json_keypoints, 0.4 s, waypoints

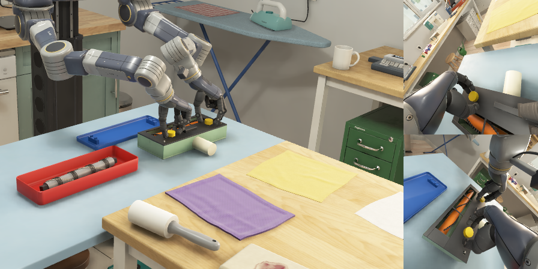R 627 -90 66, 0 1 -100, -10 100 1, 31, tips 15 24 124, 23 70 125, 6 70 125, -10 40 66, -22 39 60. L 622 68 67, 0 0 -100, -70 -71 0, 31, tips 15 -24 125, 24 -70 125, 7 -70 126, -10 -40 66, -22 -39 59. Base. Camera 1862 -1254 768, -64 67 -38, 70 71 7
{"right": {"points": [626.7, -90.9, 185.7, 629.0, -115.8, 65.6, 624.1, -64.8, 65.9], "thumb": [14.9, 24.0, 124.4], "index": [23.4, 70.0, 125.0], "middle": [5.9, 70.4, 125.3], "ring": [-9.5, 40.3, 65.6], "little": [-21.5, 39.3, 59.6]}, "left": {"points": [621.5, 68.1, 187.0, 603.9, 50.1, 66.9, 639.6, 86.6, 67.1], "thumb": [15.3, -24.0, 124.8], "index": [23.8, -69.9, 125.4], "middle": [6.6, -70.2, 125.6], "ring": [-9.8, -40.1, 65.8], "little": [-21.7, -39.5, 59.3]}, "base": [0.0, 0.0, 0.000]}

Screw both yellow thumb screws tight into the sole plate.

{"right": {"points": [627.2, -91.2, 185.1, 629.4, -116.6, 65.0, 624.6, -65.1, 65.2], "thumb": [14.6, 24.4, 124.4], "index": [23.4, 70.1, 125.0], "middle": [5.9, 70.5, 125.2], "ring": [-9.5, 40.4, 65.7], "little": [-21.4, 39.3, 59.7]}, "left": {"points": [623.7, 68.6, 185.7, 605.9, 50.6, 65.6, 641.7, 87.0, 65.7], "thumb": [14.7, -23.5, 124.9], "index": [23.8, -69.1, 125.4], "middle": [6.6, -70.3, 125.6], "ring": [-9.9, -40.2, 65.7], "little": [-21.2, -39.5, 59.4]}}
